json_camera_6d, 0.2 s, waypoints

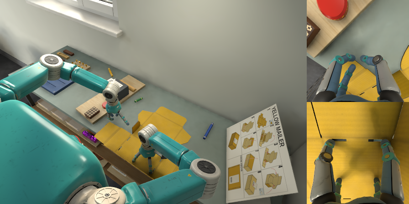R -28 286 956, -3 70 72, -98 12 -16, 126, tips 0 -73 123, 73 0 124, 0 73 124, -73 0 123. L -224 85 1093, -8 66 75, 57 -58 57, 20, tips 0 17 123, 17 0 123, 0 -17 123, -100 0 105. Base. Camera 1699, 3 -69 -72
{"right": {"position": [-0.028, 0.286, 0.956], "rotation": [0.198, 0.708, -0.678, -0.980, 0.121, -0.160], "gripper": 0.126, "thumb": [0.000, -0.073, 0.123], "index": [0.073, 0.000, 0.124], "middle": [0.000, 0.073, 0.124], "ring": [-0.073, 0.000, 0.123]}, "left": {"position": [-0.224, 0.085, 1.093], "rotation": [-0.816, -0.473, 0.333, 0.573, -0.585, 0.574], "gripper": 0.020, "thumb": [0.000, 0.017, 0.123], "index": [0.017, 0.000, 0.123], "middle": [0.000, -0.017, 0.123], "ring": [-0.100, 0.000, 0.105]}, "base": [0.000, 0.000, 0.000]}

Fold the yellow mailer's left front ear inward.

{"right": {"position": [-0.028, 0.290, 0.960], "rotation": [0.193, 0.708, -0.680, -0.981, 0.121, -0.153], "gripper": 0.126, "thumb": [0.000, -0.072, 0.123], "index": [0.068, 0.000, 0.126], "middle": [0.000, 0.069, 0.124], "ring": [-0.071, 0.000, 0.124]}, "left": {"position": [-0.271, 0.109, 1.085], "rotation": [-0.816, -0.469, 0.338, 0.573, -0.578, 0.581], "gripper": 0.020, "thumb": [0.000, 0.017, 0.123], "index": [0.017, 0.000, 0.124], "middle": [0.000, -0.016, 0.123], "ring": [-0.099, 0.000, 0.105]}, "base": [0.000, 0.000, 0.000]}
